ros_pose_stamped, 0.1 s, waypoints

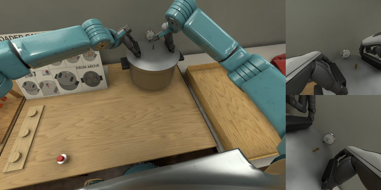R 635 -250 999, 9 -30 -95, 99 -2 10, 51, tips 13 3 126, 16 94 126, 7 45 63. L 636 -84 997, 5 -62 -79, -100 2 -8, 52, tips 18 -1 126, 15 -91 126, 6 -45 63. Base. Camera 150 -15 1322, 55 -12 -82, -21 -98 0
right_pose: {position: {x: 0.6346, y: -0.2497, z: 0.9991}, orientation: {x: 0.709, y: 0.687, z: -0.071, w: 0.140}}
right_gripper: {position: 0.0513}
right_thumb: {thumb_x: 0.0127, thumb_y: 0.0032, thumb_z: 0.1263}
right_index: {index_x: 0.0159, index_y: 0.0941, index_z: 0.1257}
right_middle: {middle_x: 0.0067, middle_y: 0.0449, middle_z: 0.0631}
left_pose: {position: {x: 0.6357, y: -0.0843, z: 0.9968}, orientation: {x: 0.650, y: -0.686, z: 0.255, w: 0.206}}
left_gripper: {position: 0.0523}
left_thumb: {thumb_x: 0.0183, thumb_y: -0.0006, thumb_z: 0.1259}
left_index: {index_x: 0.0149, index_y: -0.0913, index_z: 0.1262}
left_middle: {middle_x: 0.0061, middle_y: -0.0446, middle_z: 0.0631}
base: {forward: 0.0000, left: 0.0000, turn_left: 0.000}

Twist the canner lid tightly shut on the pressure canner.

right_pose: {position: {x: 0.6332, y: -0.2512, z: 0.9961}, orientation: {x: 0.707, y: 0.690, z: -0.076, w: 0.134}}
right_gripper: {position: 0.0557}
right_thumb: {thumb_x: 0.0126, thumb_y: 0.0004, thumb_z: 0.1263}
right_index: {index_x: 0.0155, index_y: 0.0963, index_z: 0.1255}
right_middle: {middle_x: 0.0067, middle_y: 0.0450, middle_z: 0.0631}
left_pose: {position: {x: 0.6349, y: -0.0850, z: 0.9960}, orientation: {x: 0.654, y: -0.684, z: 0.254, w: 0.203}}
left_gripper: {position: 0.0572}
left_thumb: {thumb_x: 0.0185, thumb_y: 0.0023, thumb_z: 0.1258}
left_index: {index_x: 0.0149, index_y: -0.0947, index_z: 0.1269}
left_middle: {middle_x: 0.0061, middle_y: -0.0446, middle_z: 0.0630}
base: {forward: 0.0006, left: -0.0001, turn_left: 0.000}
